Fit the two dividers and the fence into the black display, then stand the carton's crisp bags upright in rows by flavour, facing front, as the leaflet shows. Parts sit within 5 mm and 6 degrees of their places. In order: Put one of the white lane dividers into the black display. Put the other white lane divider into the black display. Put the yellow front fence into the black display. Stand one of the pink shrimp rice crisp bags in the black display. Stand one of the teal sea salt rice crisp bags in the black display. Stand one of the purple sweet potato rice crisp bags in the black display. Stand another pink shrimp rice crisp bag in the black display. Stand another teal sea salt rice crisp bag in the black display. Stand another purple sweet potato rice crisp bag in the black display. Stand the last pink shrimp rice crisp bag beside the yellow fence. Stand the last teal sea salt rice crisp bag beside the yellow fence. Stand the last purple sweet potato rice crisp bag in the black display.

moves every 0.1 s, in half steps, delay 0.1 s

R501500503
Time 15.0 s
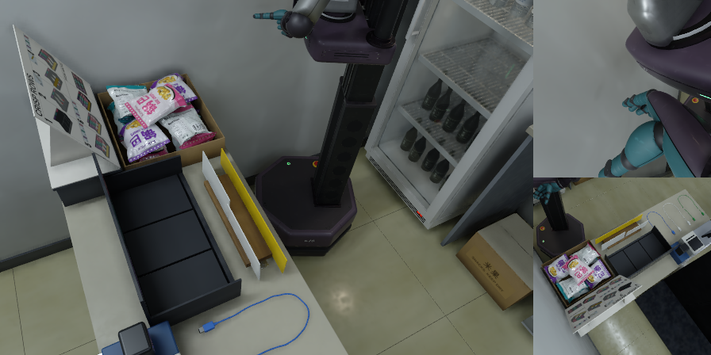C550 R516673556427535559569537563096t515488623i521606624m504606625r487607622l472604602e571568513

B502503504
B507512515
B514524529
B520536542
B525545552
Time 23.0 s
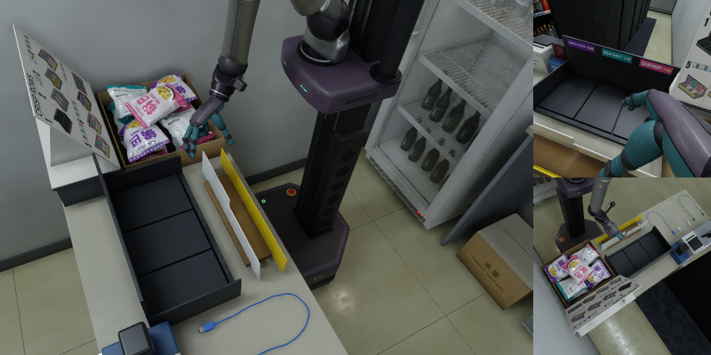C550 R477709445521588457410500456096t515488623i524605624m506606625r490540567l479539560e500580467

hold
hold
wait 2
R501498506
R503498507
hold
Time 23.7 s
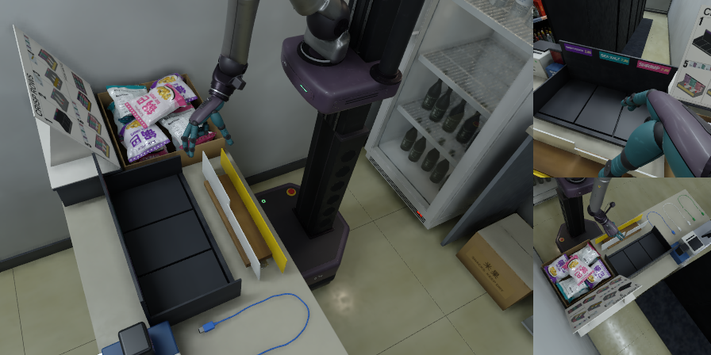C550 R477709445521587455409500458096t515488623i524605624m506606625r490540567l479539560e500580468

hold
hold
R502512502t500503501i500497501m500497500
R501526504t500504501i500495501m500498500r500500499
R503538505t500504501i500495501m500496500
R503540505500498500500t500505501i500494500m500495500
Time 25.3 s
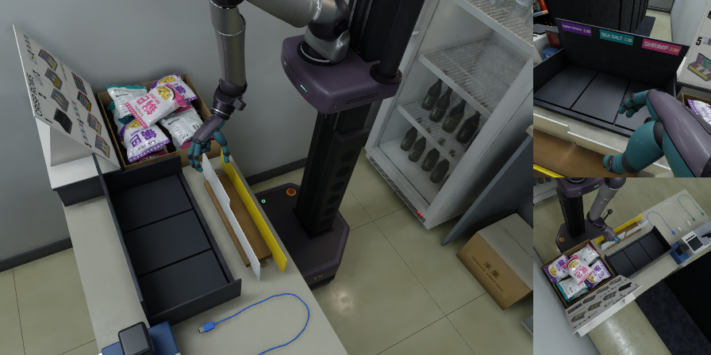C550 R478728446522587455410500456068t515505624i524587625m506590625r490540566l479539560e487601461

R503540505t500504500i500495500m500495500
R503540505t500504500i500495500m500495500
R503540505t500504500i500495500m500495500
R502538502t500510500i500495500
R502536502t500504500i500495500m500495500
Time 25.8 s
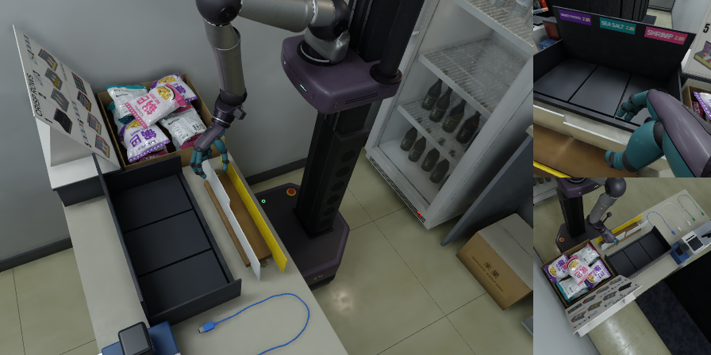C550 R478737447522587455410500456054t515512624i524579625m506581625r490540566l479539560e483611460

R502536502t500509500i500495500m500495500e492542490
R502536502500498500500t500503500i500495500m500495500
R502534502t500509500i500490500m500490500
R502524502t500511500i500488500m500488500
R502514502t500511500i500488500m500488500
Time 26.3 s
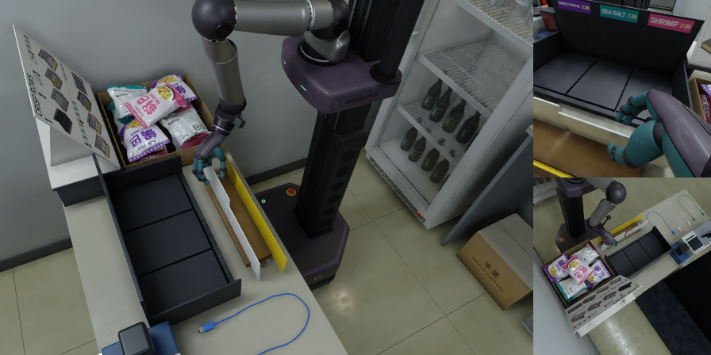C550 R478745446523587455411500455036t515521624i524571626m506572625r490540566l479539560e480620459

Rt500511500i500494500m500495500
Rt499503500i500495500m500495500
Rt500501499i500499499m500499499
Rt500505498i499497499m500497499r500501498l500500498
Rt500507497m500498498r500500497l500500497
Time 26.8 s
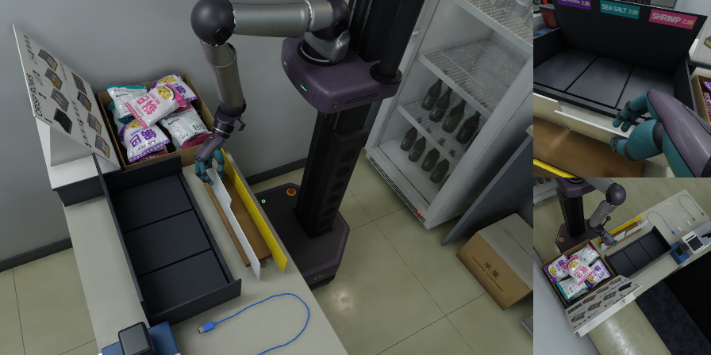C550 R478747447523587456411500455014t515531625i524559626m506561626r490540566l479539560e480621459

Rt500508498i499496499m500496499
Rm500497499r500500497l501500497
hold
Rr500500497l501501498
Rr499500497l500500498
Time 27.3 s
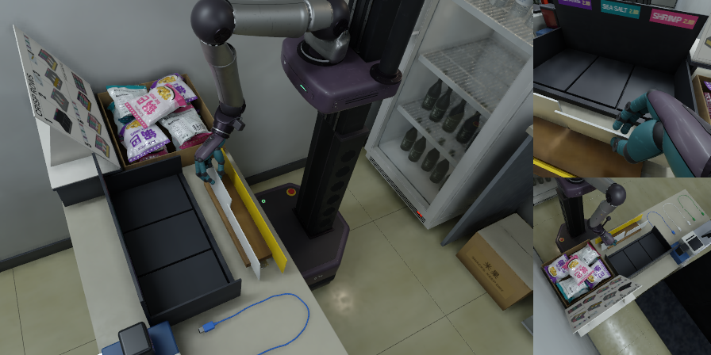C550 R478747446523587456411501455010t515531624i523555624m506556624r490541563l479539556e480621459

Rl500500498
Rt501508498r500500497l500500498
Rr500501497l500500498
Rt501509498i500499500m500499500l500501498
Rr500501498
Rr500501498l500501499
Rt500508498i500499500m500499500l500501499
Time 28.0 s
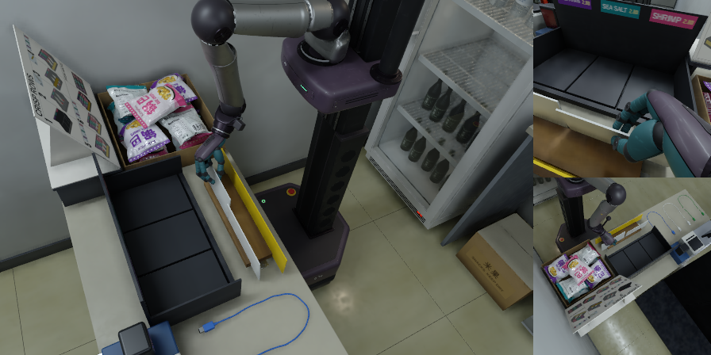C550 R478747447523587456411501455007t515533624i523554624m506556624r490543557l479540552e480621458

hold
Ri500499500m500499500
Ri500499500
Rt501507498m500499500
Ri500499500
hold
Rm500499500
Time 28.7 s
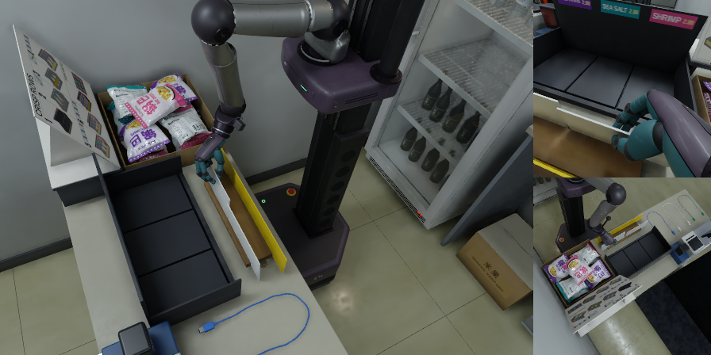C550 R478747447523587456411501455003t515535624i523552624m506553624r490544556l478541551e480621458

Rt501508498
hold
Ri500499500
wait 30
Rt501509498m500499500
Rt501509497
Rt501510497i500498500m500498500
Rt501510497
hold
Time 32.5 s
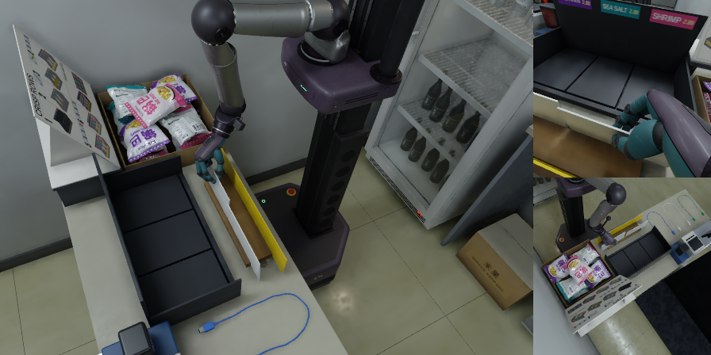C550 R478747447523587456411501455000t515536624i523551624m506552624r490544556l478541551e480621458

Rt501510497
hold
Ri500499499
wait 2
R500478502
R498458502498504500500
R489438496498508500500i499497499m500498499
R481434491498514500500t500505498i499497499m500498499
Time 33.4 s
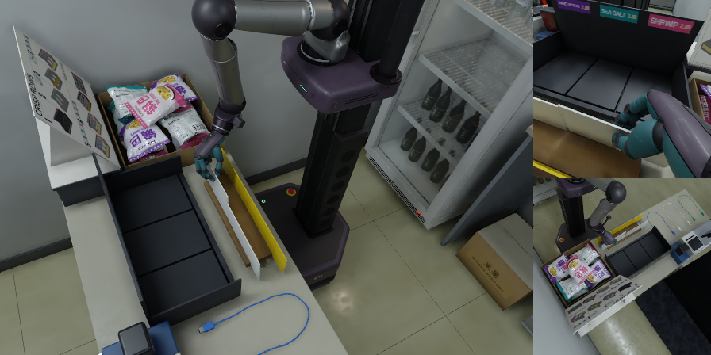C550 R478744446523587456410501455000t515537624i523552624m506552624r490544556l478541551e481618459

R473450483498526500500t500506498e527444495
R469474480500536500500t501507498i499496499m500497499
R467492480500544500500t501509498
R469500478500546500500
R469502480500548500500t501510497m500497498
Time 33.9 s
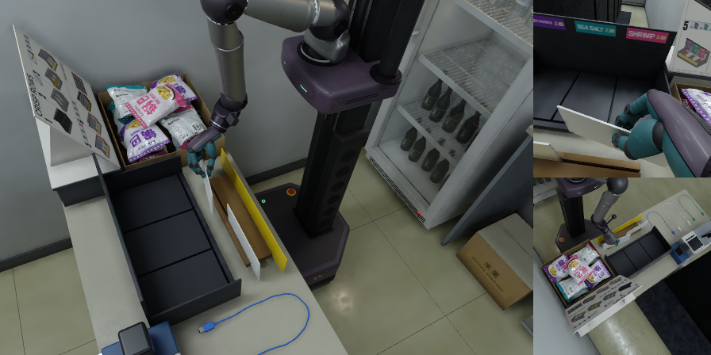C550 R471736442512587451403501478000t515537624i523551625m506552624r490544556l478541551e485608458

R469502478500548502500i499495498m500496498
R469502480500548502500
R467502478500548500500
R467502478500548500500
R467502478500548500500
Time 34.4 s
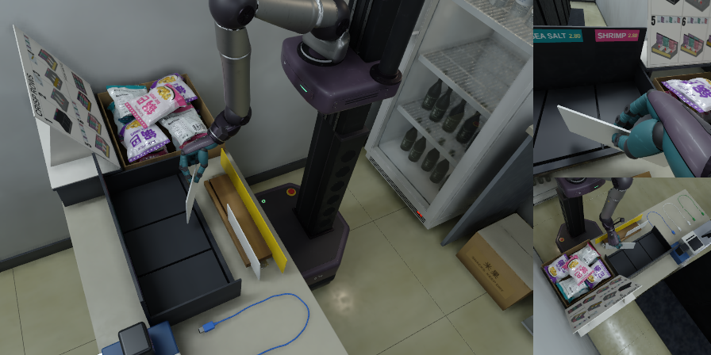C550 R463736437494586450401500513000t515538624i523551625m506552624r490543556l478541551e491607452

R469502478500548500500
R467502478500548500500
R467502478502546500500
R467502478502546500500
R467502478500548500500
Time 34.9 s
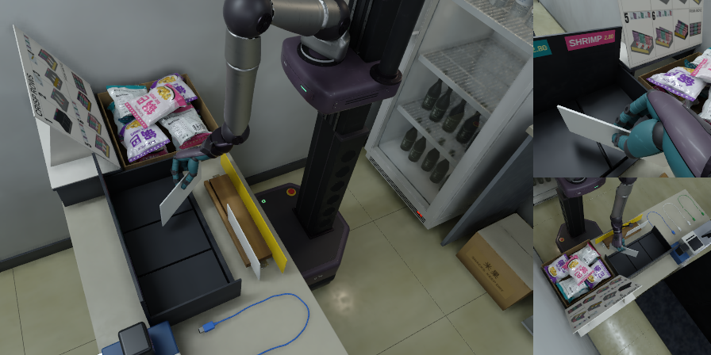C550 R455737432477587456411500547000t515538624i523551625m507552624r490543556l478541551e498607444

R468500476500548500500
R468500476500548500500
R468500476500548500500
R468502476500548500500
R467504478500546500500
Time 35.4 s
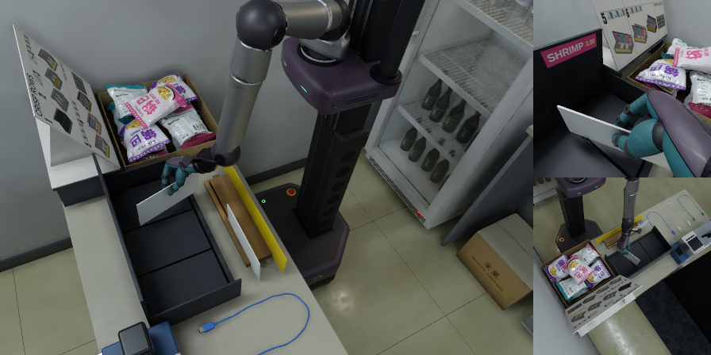C550 R447738427463587466433500574000t515538624i523551625m507552624r490543556l478541551e505609437

R471504480500542500500
R476502485500536500500
R487500492500524500500
hold
Rt502510497m499496498
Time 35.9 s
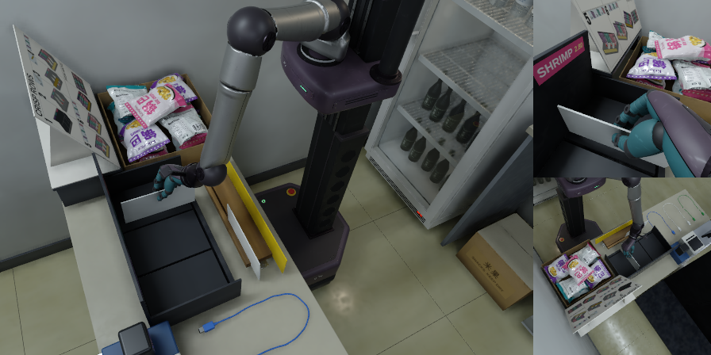C550 R441739423455587477455500589000t515538624i523551625m507552624r490543556l478541551e501614438

hold
hold
R494508489501500496500
R490516476499500492500
R489520472499500492500
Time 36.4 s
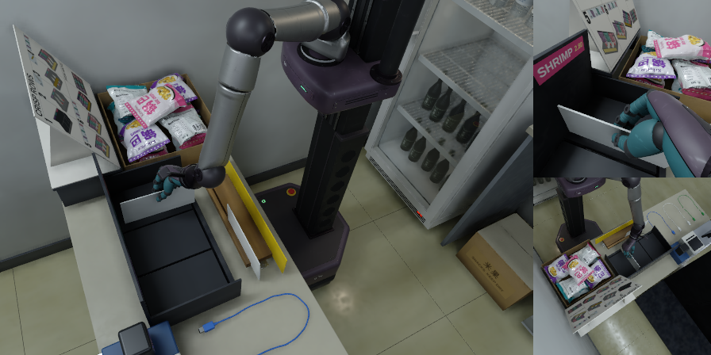C550 R441739422456587478456500590000t516538624i523551625m506552624r490543556l478541551e500615438

R492518478499500494500
R496518489
R499520496
R500524502
R500526502
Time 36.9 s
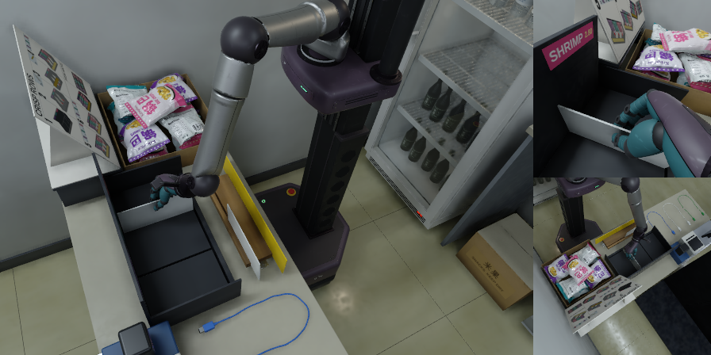C550 R439744418459589478456502590000t516537624i523551625m506552624r490543556l478541551e497620439

R500518502
hold
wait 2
R502502502t501505498i500498499m500498499
R502500502t499500500i500500501m500500501
Rt500498500i500502500m500502500
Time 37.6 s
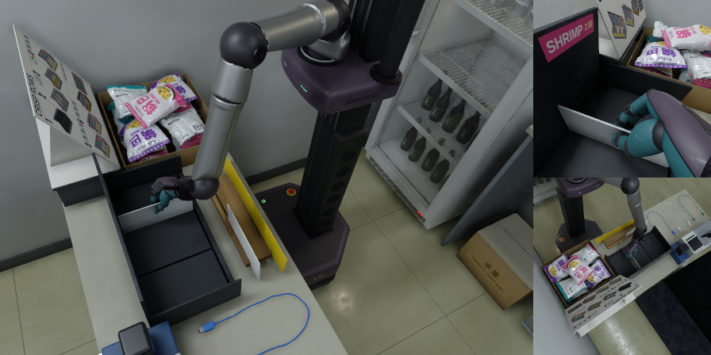C550 R439747418460589478456502590000t516537624i523551625m506551624r490544556l478541551e497623438

R502496502t500499500i500501500m500501500
R503476505t500498500i500503500m500503500e509480498
R505452505t500501500i500501500m500501500
R507430505t500489500i500514500m500514500r500499502l500499502
R509422508t500496500i500508500m500508501r500498506l500498505
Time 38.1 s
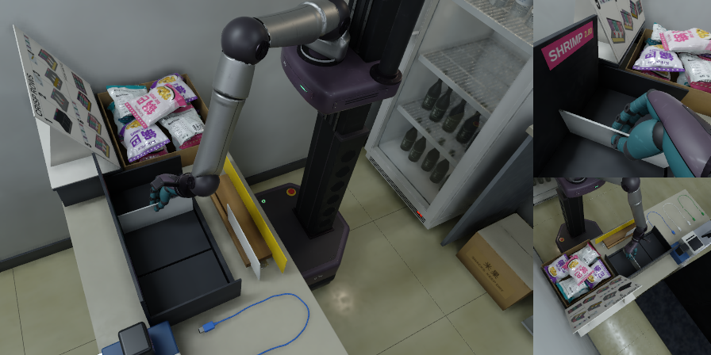C550 R439742418459589478456502590004t515535624i523554625m506554624r490543556l478541551e498620438

R507430507t500490500i500515500m500514501r500499504l500499504
R505446505r500498506l501498503
R503468505r500499505l501499504
hold
hold
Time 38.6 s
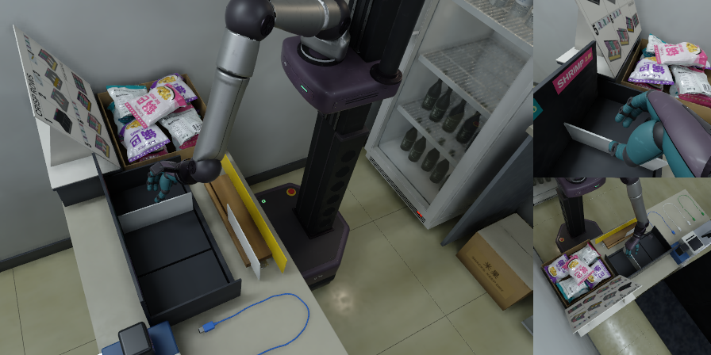C550 R441730419459589478456502590030t515524624i523570625m506570625r490541564l479538557e499608442

Rr500500501l500500501
Rl500500501
hold
R511496498500492500500t500499500m500501500
R530492493500478500500
R547488488500466502500i500501500
R557486488498458502500
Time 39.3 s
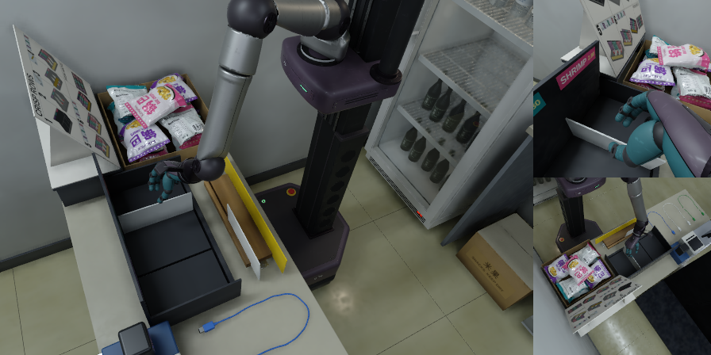C550 R443730418461589475449502586032t515523624i523570625m506571625r490541566l479539559e501607441

R559486486498456502500t500499500m500501500
R559486486498456500500
R559486486500456500500e547472486
R559488486500456500500
R559488486498454502500t500499500i500501500
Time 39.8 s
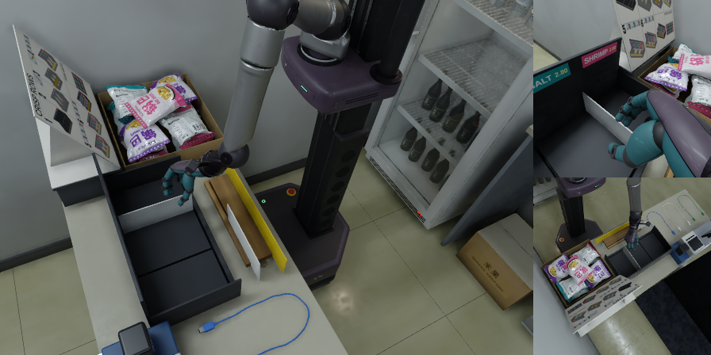C550 R456727414471588463424502565034t515522624i523571625m506572625r490541566l479539559e510599439

R559490486498454502500
R559490486498454502500
R562494485498456500500
R560496483498456500500m500501500
R560498483498456500500
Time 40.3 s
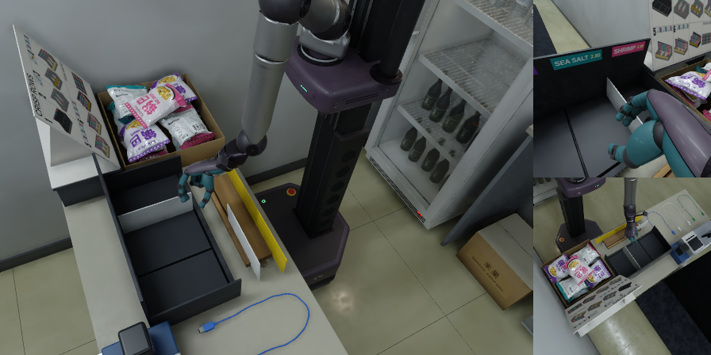C550 R469725410484588454407502536035t515522624i523572625m506572625r490541566l479539559e515595438

R558502482498454502500
R560506484498454502500
R558508484498454502500t500499500i500501500
R560508483498454500500
R560508483498456500500
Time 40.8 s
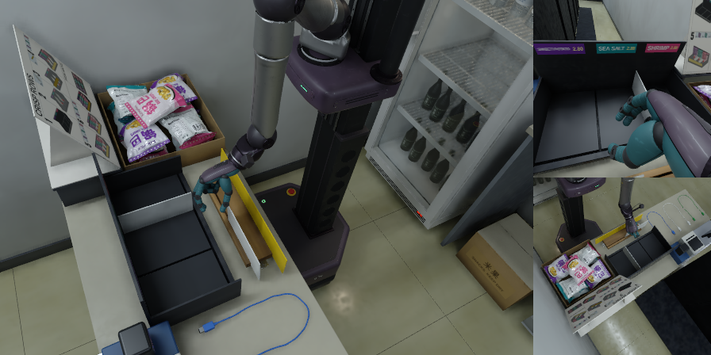C550 R482726405500587451400501503036t515521624i523573625m506573625r490541566l479539559e513595440

R560510484498456500500
R560512484498456502500m500501500
R558512482498454502500
R556510484498458500500
R547508486498462500500
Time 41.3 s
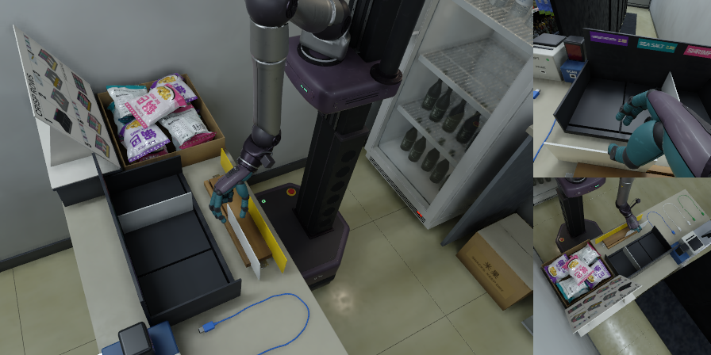C550 R496729401515587453405500470037t515521624i523573625m506573625r490541566l479539559e509598440

R536506490498472500500
hold
hold
R502498502500498500500
hold
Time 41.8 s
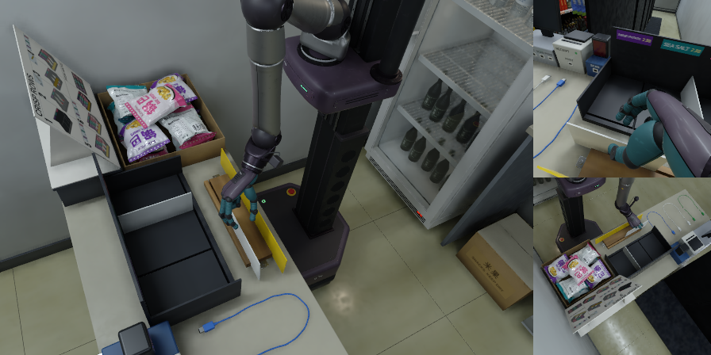C550 R502730399523586455410500456037t515521624i523573625m506573625r490541566l479539559e507600440

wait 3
R505522497m500499500
R506548491t500501500i500501500
R506566489t500505499i500499500m500497499l500501500
R505570493t500503500i500497500m500497500e496572469
R505560497t500504499i500499500e499564473
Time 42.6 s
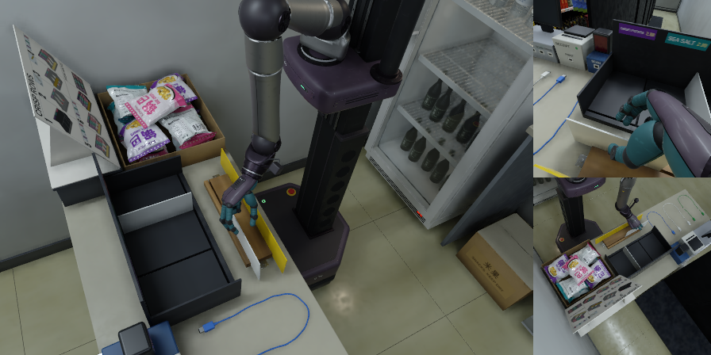C550 R502737398523587455411500455036t515522624i523573625m506572625r490541566l479539559e506606438

R504548501t500503500i500497500m500496500
R502530502t500510500i500489500m500488500
R499516504
Rt500503500i500496500m500495500
R503510505t500502500i500495500m500495500
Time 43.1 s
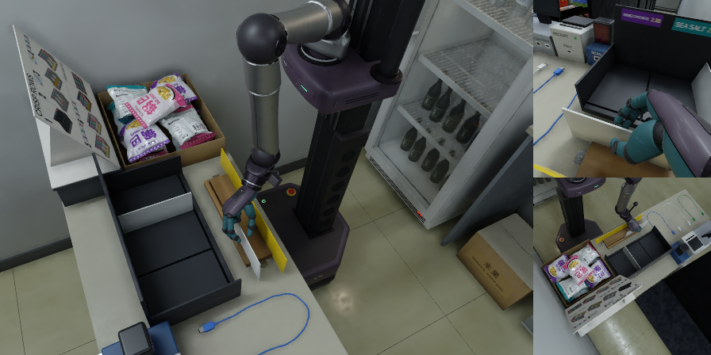C550 R502745397522587455411500455016t515531624i523563625m506561626r490540564l479539559e506615434

Rt500503500i500496500m500495500
Rt500503500
Rt500504500i500495500m500494500
Rt500504500i500495500m500495500
Ri500495500
